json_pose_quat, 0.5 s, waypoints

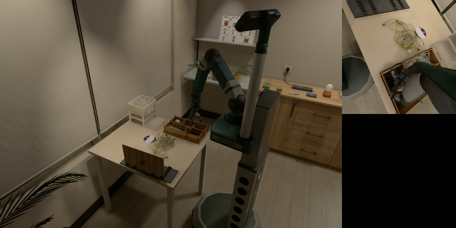R 388 -152 163, -56 -26 -78, 69 37 -62, 14, tips 16 34 123, 23 63 124, 6 62 124. Base. Camera -329 1239 1151, 50 -70 -51, -82 -58 0
{"arm": {"position": [0.388, -0.152, 0.163], "rotation": [0.182, -0.488, -0.809, 0.274], "gripper": 0.014, "thumb": [0.016, 0.034, 0.123], "index": [0.023, 0.063, 0.124], "middle": [0.006, 0.062, 0.124]}, "base": [0.000, 0.000, 0.000]}

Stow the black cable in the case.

{"arm": {"position": [0.402, -0.103, 0.160], "rotation": [0.100, -0.048, -0.945, 0.306], "gripper": 0.020, "thumb": [0.015, 0.029, 0.124], "index": [0.024, 0.064, 0.125], "middle": [0.006, 0.065, 0.125]}}
